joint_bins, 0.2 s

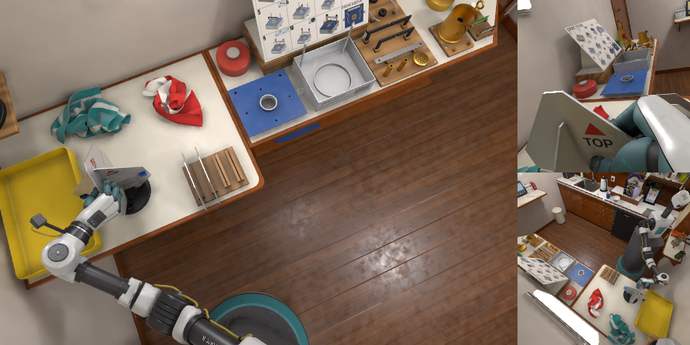R joints 54 -2 53 -71 -94 136, 637 -386 208, 55 -61 -56, -66 -74 16, 0, tips 15 40 124, 21 52 126, 4 51 125, -13 50 121, -27 48 108. Torso joints 334. Base. Camera 144 -364 1133, 12 -25 -96, -90 -43 0

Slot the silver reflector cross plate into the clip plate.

124 128 124 128 131 135 0 128 128 128 128 128 128 128 128 128 128 128 128 128 128 128 128 128 128 128
